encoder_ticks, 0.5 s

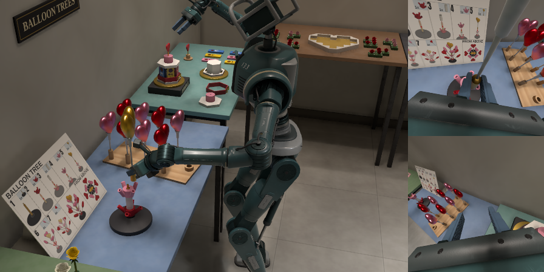R joints 121 100 -83 113 -72 75 -7, 404 -424 485, 72 32 -62, 41 -91 0, 55. L joints 36 75 -40 89 -69 44 -44, 546 401 233, 62 -48 -62, -60 -80 1, 19. Torso joints 434. Base. Camera 325 1820 1217, -2 -86 -51, -100 2 1
3421,3187,1104,3330,1225,2899,1968,55,2460,2899,1592,3057,1261,2552,1552,19,434,0,0,2048

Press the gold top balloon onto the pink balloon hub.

3421,3187,1104,3330,1225,2899,1968,55,2482,2835,1587,2978,1239,2571,1516,18,434,0,0,2048
